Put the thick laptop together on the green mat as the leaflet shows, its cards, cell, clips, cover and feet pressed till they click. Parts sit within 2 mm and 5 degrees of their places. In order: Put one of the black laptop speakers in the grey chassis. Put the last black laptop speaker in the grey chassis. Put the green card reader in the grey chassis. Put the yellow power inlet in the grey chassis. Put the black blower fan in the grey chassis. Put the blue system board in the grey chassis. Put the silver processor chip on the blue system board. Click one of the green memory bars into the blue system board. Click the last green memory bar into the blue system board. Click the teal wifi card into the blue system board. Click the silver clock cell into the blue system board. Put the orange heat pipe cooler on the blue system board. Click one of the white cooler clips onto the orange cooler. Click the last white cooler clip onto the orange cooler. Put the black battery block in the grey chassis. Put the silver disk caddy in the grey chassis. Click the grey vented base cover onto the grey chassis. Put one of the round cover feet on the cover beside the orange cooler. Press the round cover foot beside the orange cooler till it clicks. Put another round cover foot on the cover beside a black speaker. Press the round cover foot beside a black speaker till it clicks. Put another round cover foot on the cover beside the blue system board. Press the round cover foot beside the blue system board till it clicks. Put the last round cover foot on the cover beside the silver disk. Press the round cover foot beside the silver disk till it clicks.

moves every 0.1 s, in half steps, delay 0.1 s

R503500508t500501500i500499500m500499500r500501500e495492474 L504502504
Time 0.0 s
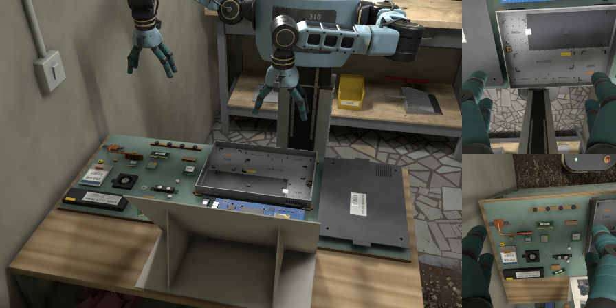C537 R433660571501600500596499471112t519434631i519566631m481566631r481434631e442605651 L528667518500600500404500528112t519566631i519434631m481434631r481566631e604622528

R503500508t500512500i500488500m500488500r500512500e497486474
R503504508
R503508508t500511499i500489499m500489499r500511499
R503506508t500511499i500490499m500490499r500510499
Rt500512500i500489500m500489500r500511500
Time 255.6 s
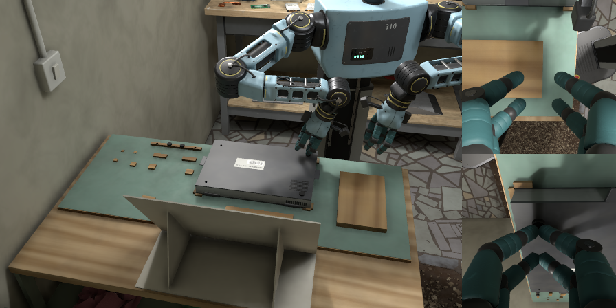C537 R548713536464593509477500403000t519492631i519507631m481506630r481494630e493656551 L594694514474596507523499597033t518525631i519476631m481476631r481524631e680641540

R435482495t500487500i500514501m500513501r500487501
R401490494i500511501
R377494494
R363496498
R360496502
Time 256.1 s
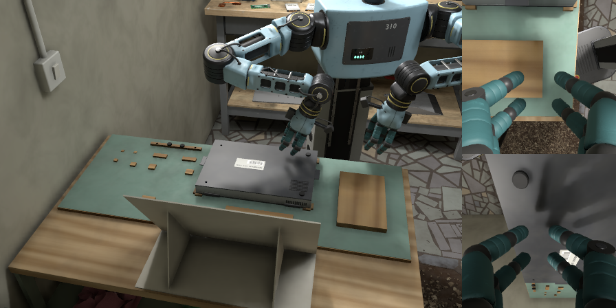C537 R534709535464593509477500403023t518480631i519519631m481519631r481481631e484649564 L594694514473596507523499597033t518525631i519476631m481476631r481524631e680641540

R358496508
R359498514
R359500520e492464597
R360502528
R361504534
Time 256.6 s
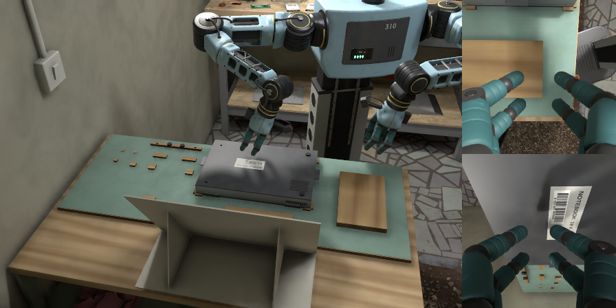C537 R504709536465593509477500403024t518480631i519520631m481520631r481480631e477637592 L594694514473596507523499597033t518525631i519476631m481476631r481524631e680641540

R363508540
R366510546
R369514552e513484545
R369516558e512490539
R372518561
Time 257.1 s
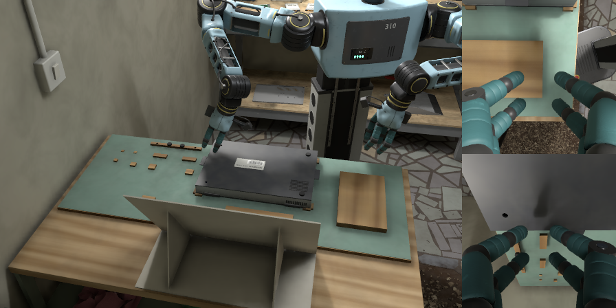C537 R474711543465593509477500403024t518480631i519520631m481520631r481480631e481629611 L594694514473596507523499597033t518525631i519476631m481476631r481524631e680641540

R376520569
R381524572
R391524571
R400524568
R421520558e498508498
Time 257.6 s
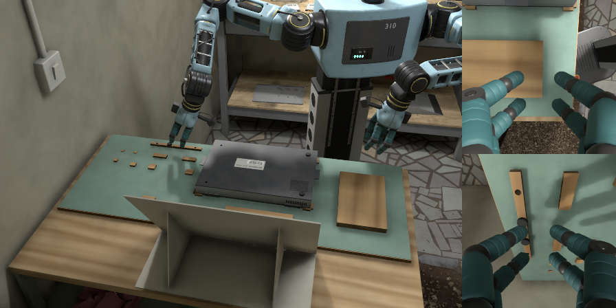C537 R448715557464593509477500403024t518480631i519520631m481520631r481480631e485626620 L594694514474596507523499597033t518525631i519476631m481476631r481524631e680641540

R446516544
R472510525
hold
R498502504
hold
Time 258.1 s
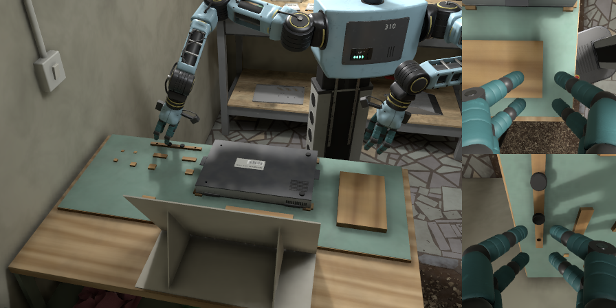C537 R436718565464593509477500403024t518480631i519520631m481520631r481480631e485626622 L594694514474596507523500597033t518525631i519476631m481476631r481524631e680641540

hold
R502510502500500502500
R502520502
R502526502
R500524502
R502518502
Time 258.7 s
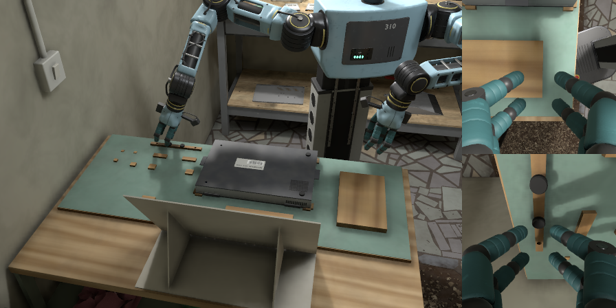C537 R436720565463593509477500403024t518480631i519520631m481520631r481480631e485627621 L594694514474596507523499597033t518525631i519476631m481476631r481524631e680641540

R502512504
hold
hold
R500502502
hold
hold
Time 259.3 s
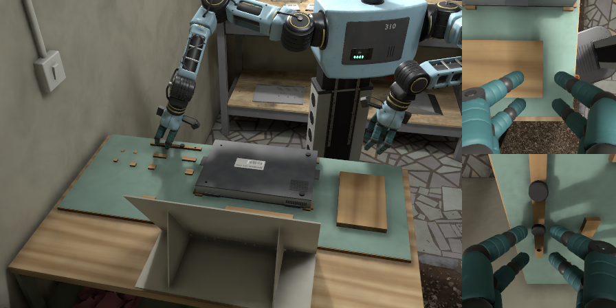C537 R436723565463593509477500403024t518480631i519520631m481520631r481480631e484628620 L594694514474596507523499597033t518525631i519476631m481476631r481524631e680641540

hold
Rt500504500i500494500m500495500r500505500
hold
Rt500504501m500495500r500505500
Rt500504501i500496500m500495500r500505500
Rt500501500i500498500m500499500r500502500
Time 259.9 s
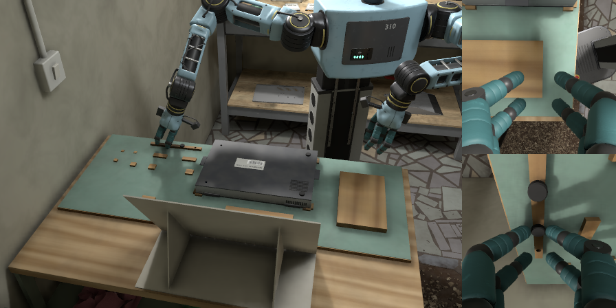C537 R436723565463593509477500403015t518484631i519515631m481515631r481484631e484628620 L594694514474596507523499597033t518525631i519476631m481476631r481524631e680641540

Rt500503498i500493497m500495498r500506498
Rt500504497i500490496m500493497r500507497
hold
Rt500506498m500495498r500505498
hold
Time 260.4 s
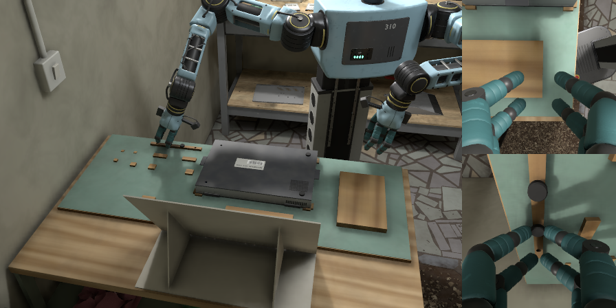C537 R436723565463593509477500403012t518485630i519513631m481508629r481492629e484628620 L594694514474596507523499597033t518525631i519476631m481476631r481524631e680641540

hold
R502488502
R504476500
R509468489t500504499i500493498m500499500r500501500
R518470476t500503500i500495499m500501501r500498501
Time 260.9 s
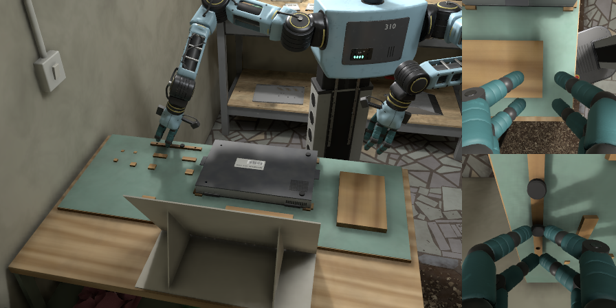C537 R436721565463593509477500403012t518485630i519513631m481507628r481493629e484627620 L594694514474596507523499597033t518525631i519476631m481476631r481524631e680641540

R531474451
R543480429i500494498e475524448
R555482410
R560482399
R564480393
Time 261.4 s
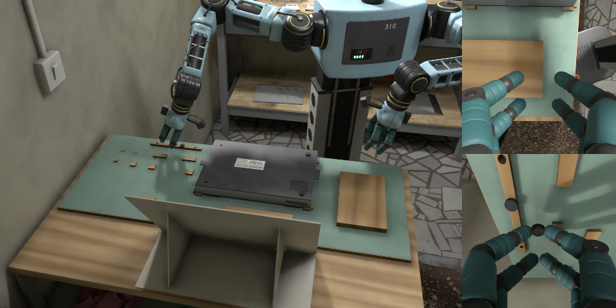C537 R443716554463593509477500403012t518485631i519513631m481508629r481492629e483628616 L594694514474596507523499597033t518525631i519476631m481476631r481524631e680641540

R566480393
R566482393
R566486393
R566492393
R564496395
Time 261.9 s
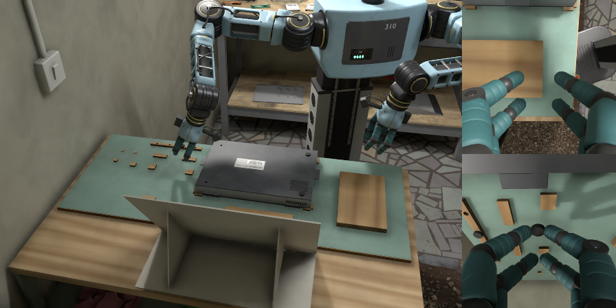C537 R456712530463593509477500403012t518485631i519513631m481508629r481491629e478634601 L594694514474596507523499597033t518525631i519476631m481476631r481524631e680641540

R559498404
R552502416
R540506438
R528510459
R514508480
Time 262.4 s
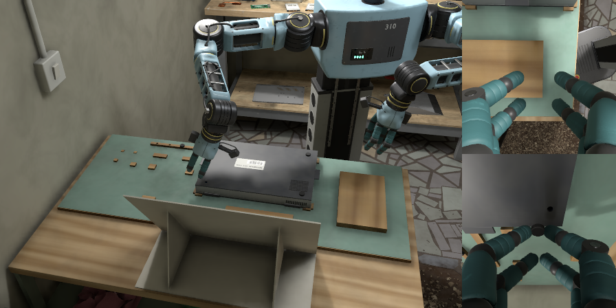C537 R468712510464593509477501403012t518485631i519513631m481508629r481491629e478641582 L594694514474596507523499597033t518525631i519476631m481476631r481524631e680641540

R507504493
hold
hold
hold
R500504504
R500510504500498498500
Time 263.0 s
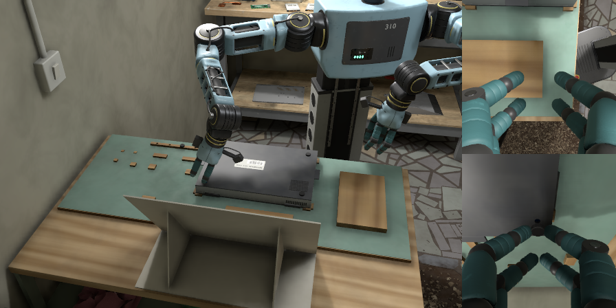C537 R469712507463593509477500403012t518485631i519513631m481508629r481491629e478642579 L594694514474596507523499597033t518525631i519476631m481476631r481524631e680641540

R500512504
R500510504
hold
hold
hold
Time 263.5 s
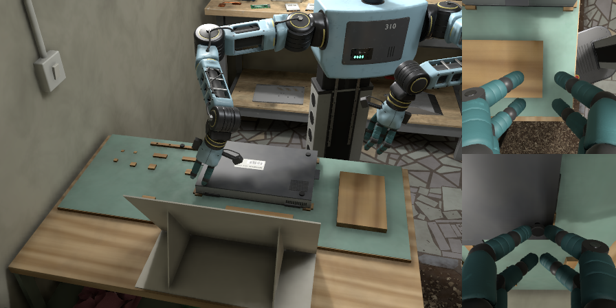C537 R469714507464593509478501403012t518485631i519513631m481508629r481491629e478643579 L594694514474596507523499597033t518525631i519476631m481476631r481524631e680641540

Rt500502499i500497499
Rt500500499i500499500
Rt500498500i500502500m500502500r500498500
Rt500497500i500504500m500504500r500496500
hold
hold
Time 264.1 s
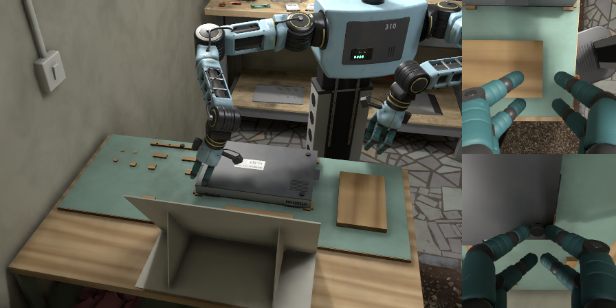C537 R469714507464593509478500403016t518483631i519514631m481510629r481490629e478643579 L594694514474596507523499597033t518525631i519476631m481476631r481524631e680641540

R502498504t500501500
R502492504t500501500i500502500m500503501r500497501
R502488504
Rm500504501r500496501
R500496504
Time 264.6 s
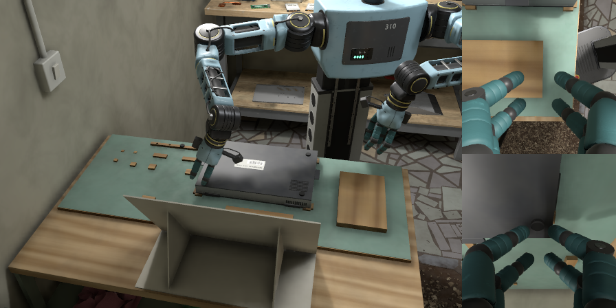C537 R469713507464593509478500403019t518482631i519518631m481514630r481486630e478642579 L594694514474596507523499597033t518525631i519476631m481476631r481524631e680641540

Rm500503501
Rr500498501
hold
Rt500505500i500495500m500495500r500504500
Rr500505500
Rt500505500i500495500m500495500r500505500
Rt500505500i500495500m500495500r500505500
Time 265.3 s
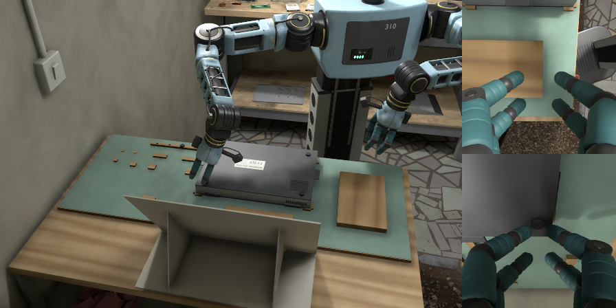C537 R469713507464593509478500403013t518486631i519515631m481514631r481486631e478642579 L594694514474596507523499597033t518525631i519476631m481476631r481524631e680641540

Rt500505500i500495500m500495500r500505500
Rt500505500i500495500m500495500r500505500
Rt500505500i500495500m500495500r500505500
Rt500504500i500495500m500496500r500505500
Rt500503498i500496498m500496498r500504498
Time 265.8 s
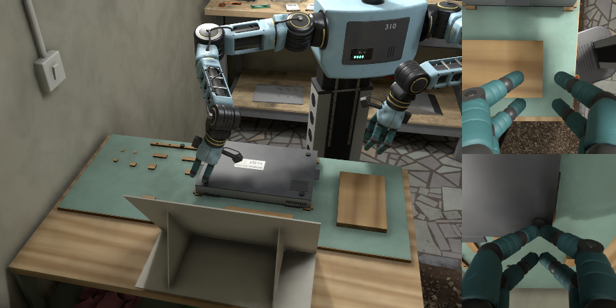C537 R469713507464593509478501403000t518493631i519508631m481507631r481492631e478642579 L594694514474596507523499597033t518525631i519476631m481476631r481524631e680641540

R500502502t500505497i500493496m500493496r500507496
Rt500503498i500496497m500495497r500504497
R502506502t500502499i500497498m500497498r500503498
R502510504
R502516504t500503499
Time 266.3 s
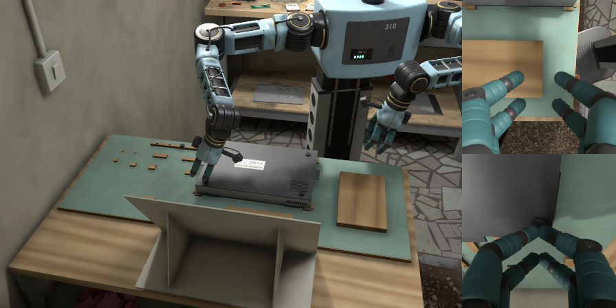C537 R469713507464593509478501403000t518493631i519506630m481506631r481493630e478642579 L594694514474596507523499597033t518525631i519476631m481476631r481524631e680641540

R500520504i500496498m500495498r500505498
Rt501504499i500495498m500494498
Rt501505498i500493497m500494497r500506497
R500504502m500493497
R500498502
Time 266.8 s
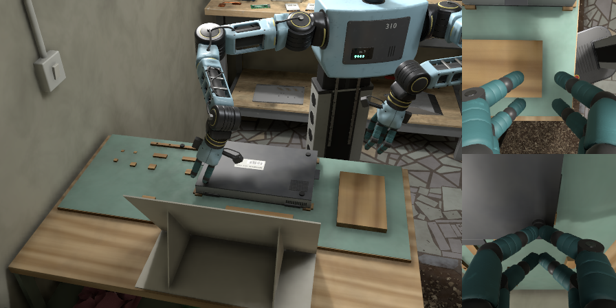C537 R469714507464593508478500403000t518493631i519508630m481506630r481493630e478642579 L594694514473596507523500597033t518525631i519476631m481476631r481524631e680641540

R500496502
R500496502
hold
hold
R501486506t500504498i500495498m500496498r500505498
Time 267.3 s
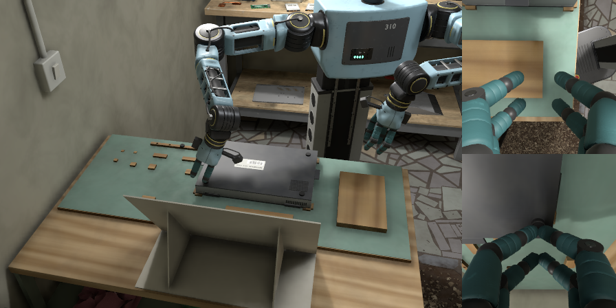C537 R469714507464593509478501402000t519492631i519507630m481506630r481493630e478642579 L594694514474596507523499597033t518525631i519476631m481476631r481524631e680641540

R497476514t500498499i500503500m500503500r500497500
R488476539t500490500i500511501m500511501r500489501
R477486567t500487501i500514502m500513501r500487501
R462496600i500511501e492480563
R454502621m500506500
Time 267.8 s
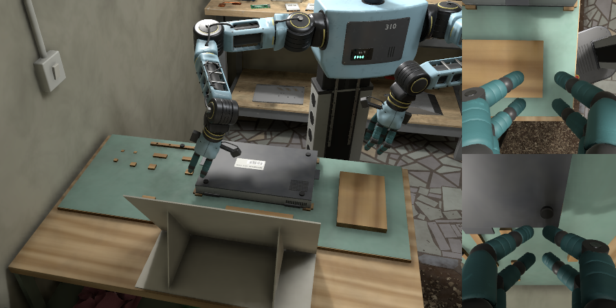C537 R467710512464593508478500403014t519484631i519514631m481514631r481486631e478640585 L594694514474596507523499597033t518525631i519476631m481476631r481524631e680641540

R451508634500502500500t500499500
R449514636
R449520636
R449524634e522472574
R453526629e523480564
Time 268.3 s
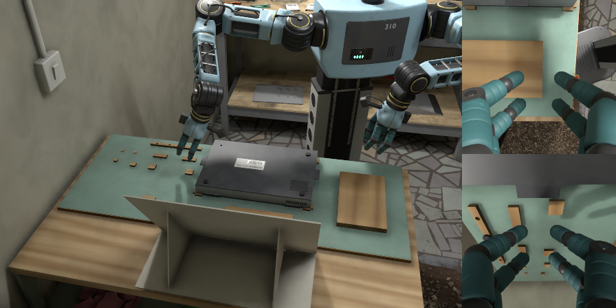C537 R457712538464593508477500403024t519480631i519520631m481520631r481480631e479631608 L594694514474596507523499597033t518525631i519476631m481476631r481524631e680641540

R456528619e522484554
R466524596
R475520569
R488512539
hold
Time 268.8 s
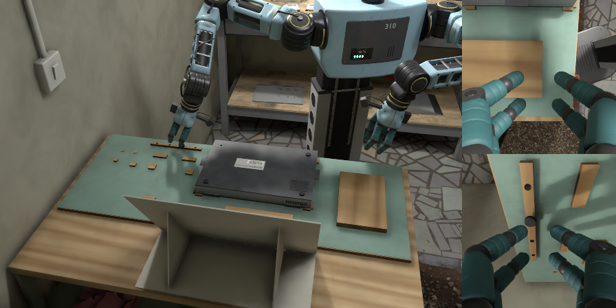C537 R448717561464593508477500403024t519480631i519520631m481520631r481480631e485626622 L594694514474596507523499597033t518525631i519476631m481476631r481524631e680641540

hold
hold
R500510504
R500520502
R500524502
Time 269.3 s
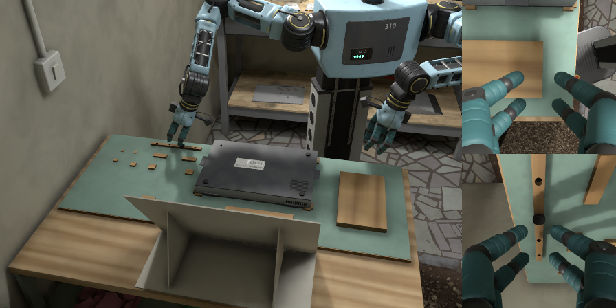C537 R447719563464593509477500403024t519480631i519520631m481520631r481480631e486625623 L594694514474596507523499597033t518525631i519476631m481476631r481524631e680641540

R500524502
R500518504
R502512504
R502506504
hold
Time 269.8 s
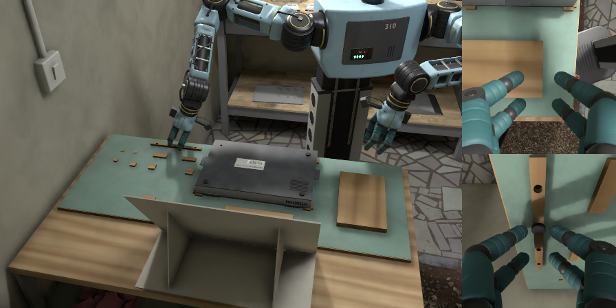C537 R447723562464593509477500403024t519480631i519520631m481520631r481480631e485626621 L594694514474596507523499597033t518525631i519476631m481476631r481524631e680641540

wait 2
Rt500506500i500495500m500495500r500505500
hold
Rt500506500m500495500r500505500
Rt500504500i500495500m500495500r500505500
Rt500503499i500496499m500496499r500504499
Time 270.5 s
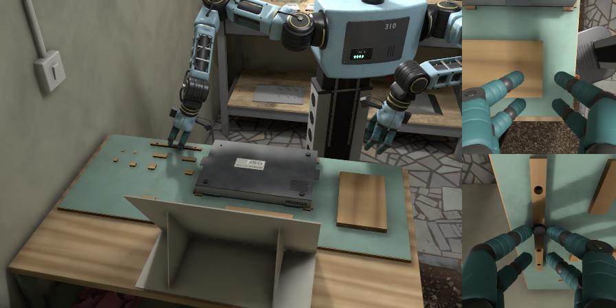C537 R447723563464593509477500403015t519485631i519516631m481515631r481484631e485626620 L594694514474596507523499597033t518525631i519476631m481476631r481524631e680641540

Rt500505497i500492497m500493497r500508497
R500502502r500506497
Rt500506498i500491497m500494498r500506498
hold
hold
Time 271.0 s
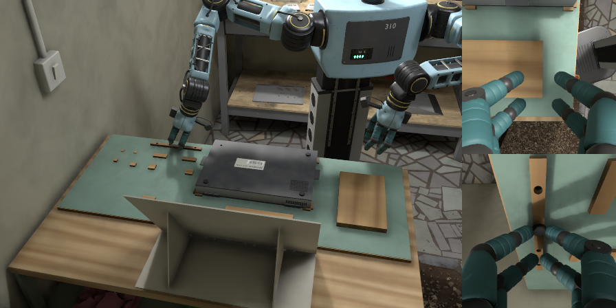C537 R447723562464593509477500403012t519487630i519515631m481508629r481492629e485627620 L594694514474596507523499597033t518525631i519476631m481476631r481524631e680641540

hold
R502486502
R506474501500502502500
R522464498500510502500
R544464494500518500500
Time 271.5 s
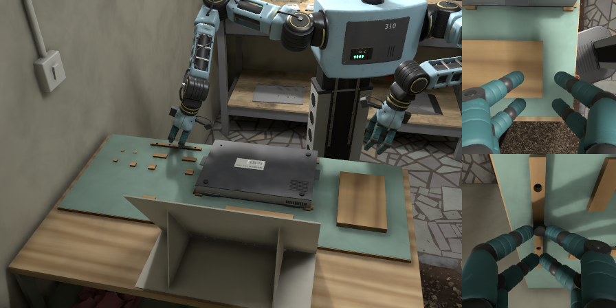C537 R447721562464593509477500403012t519487631i519515631m481507629r481493629e485626621 L594694514474596507523499597033t518525631i519476631m481476631r481524631e680641540

R569464487500530500500e488514479
R589468481500540500500
R602468478500546500500
R606472477500548500500
R604480479500546498500
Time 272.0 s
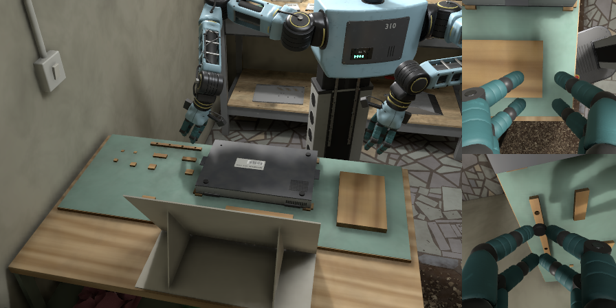C537 R461713559466593516457500410012t519487631i519515631m481507629r481493629e485626621 L594694514474596507523499597033t518525631i519476631m481476631r481524631e680641540

R596490480500542500500
R577502486500534498500
R555510490500524500500
R530512497
hold
